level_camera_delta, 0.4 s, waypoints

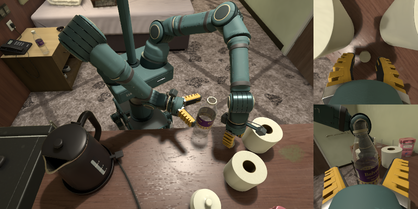R 151 535 390, 95 0 -31, -31 0 -95, 87. L 300 636 320, 15 97 -19, -78 -1 -63, 48. Camera 1622, -2 78 62, 100 2 0

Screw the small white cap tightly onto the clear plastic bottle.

R547500484500500500500 L501537499500499500499
